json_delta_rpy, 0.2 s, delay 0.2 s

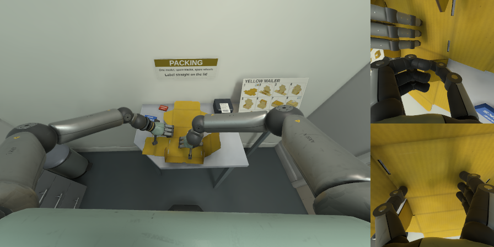R 527 -21 824, 34 5 -94, 2 100 6, 102, tips 0 -61 145, 23 59 147, 0 59 147, -23 59 147. L 572 106 859, 18 -59 -79, 16 81 -57, 0, tips 0 -1 144, 23 -11 109, 0 -11 108, -23 -11 108. Base. Head 1 53. Camera 126 3 1563, 61 1 -80, 2 -100 0

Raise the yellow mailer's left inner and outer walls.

{"right": {"grip": 0.78}, "left": {"position": {"x": -17.4, "y": 45.1, "z": -4.4}, "rotation": {"roll": 5.2, "pitch": 3.3, "yaw": 1.1}}}
